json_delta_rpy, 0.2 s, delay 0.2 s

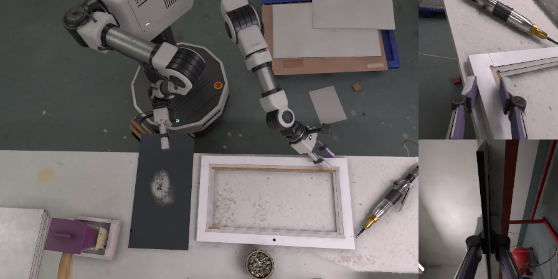R 458 -308 1, 83 -56 0, 0 0 -100, 3. L 879 46 27, 82 20 -53, 39 -88 26, 33. Camera 897 -338 1055, -31 14 -94, 67 74 -11

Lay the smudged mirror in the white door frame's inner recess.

{"right": {"position": {"x": 0.9, "y": -0.9, "z": 9.7}, "grip": 0.00}, "left": {"position": {"x": 0.0, "y": 0.3, "z": -1.2}, "grip": 0.23}}
